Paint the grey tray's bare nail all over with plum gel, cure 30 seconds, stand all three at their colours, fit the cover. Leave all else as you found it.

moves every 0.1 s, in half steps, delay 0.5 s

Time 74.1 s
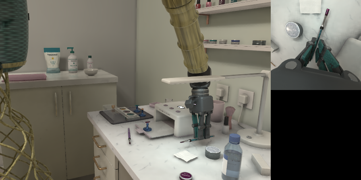C513 R564589453507599484459517590009e507446398

hold
R499506499500500500512
hold
hold
hold
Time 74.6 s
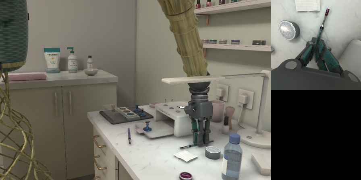C513 R564593453507598484459517590009e507449399

hold
hold
R499484501
R497458503
R497424506
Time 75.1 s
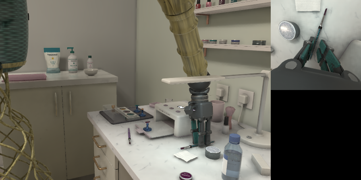C513 R564593453507599484459517590020e507449399

R493404507500502500500
R491400510500510500500
R485412513500520500500
R478436518503540500500
R470460521503558500500
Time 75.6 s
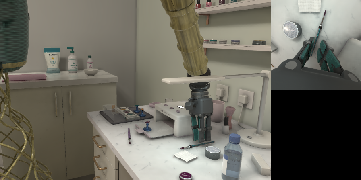C513 R564588454507599484459517590021e507447397

R466482520503566500500
R466494520503568500500
R466500520503566500500
R464500521504566498500
R466500520504566498500
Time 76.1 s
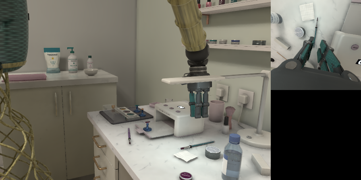C513 R560566457505599485480516597021e503434390

R466500520506568500500
R466500520506568500500
R466500520504568498500
R466500520504568498500
R466500520503568500505e495502487
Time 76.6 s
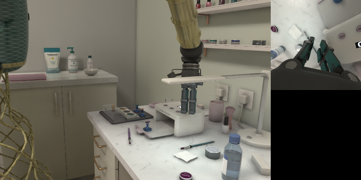C513 R551565462497599487540513591021e503432391

R466500520501568499500
R464502521500568497507
R464502524498568496500
R463502526498568496505
R463500523498566496500
